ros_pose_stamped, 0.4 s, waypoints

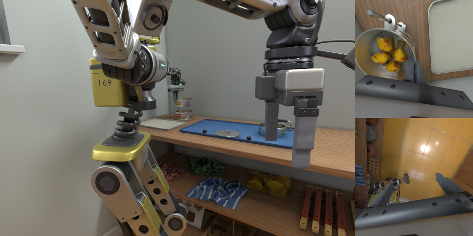R 376 -413 212, 0 0 -100, 0 -100 0, 110. L 70 776 143, 0 0 -100, -81 -59 0, 4. Base. Camera 239 -756 332, -10 97 -20, 99 10 -4
right_pose: {position: {x: 0.3761, y: -0.4129, z: 0.2122}, orientation: {x: 1.000, y: 0.000, z: 0.000, w: 0.000}}
right_gripper: {position: 0.1100}
left_pose: {position: {x: 0.0700, y: 0.7759, z: 0.1426}, orientation: {x: -0.890, y: 0.456, z: 0.000, w: 0.001}}
left_gripper: {position: 0.0039}
base: {forward: 0.0000, left: 0.0000, turn_left: 0.000}

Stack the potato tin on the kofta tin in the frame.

right_pose: {position: {x: 0.3761, y: -0.4132, z: 0.2120}, orientation: {x: 1.000, y: 0.000, z: 0.000, w: 0.000}}
left_pose: {position: {x: 0.0697, y: 0.7761, z: 0.1039}, orientation: {x: -0.890, y: 0.455, z: -0.001, w: 0.004}}
left_gripper: {position: 0.0000}
base: {forward: 0.0001, left: 0.0000, turn_left: 0.000}
